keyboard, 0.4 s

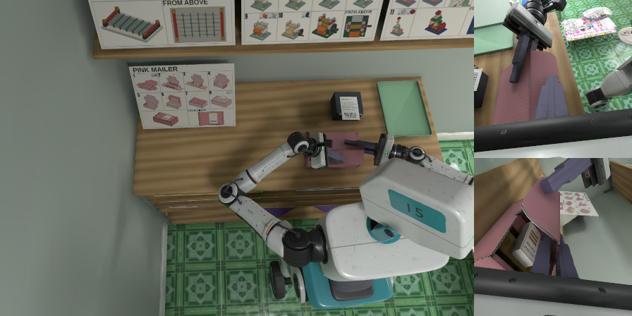R 457 1290 551, -95 18 26, 0 -83 56, 9. L 416 1257 471, 77 63 -1, -1 0 -100, 0. Base. Camera 2203, 0 93 36, 100 0 0

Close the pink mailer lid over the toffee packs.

R> a1 f3 s1 i3 x9 L> d1 f35 w22
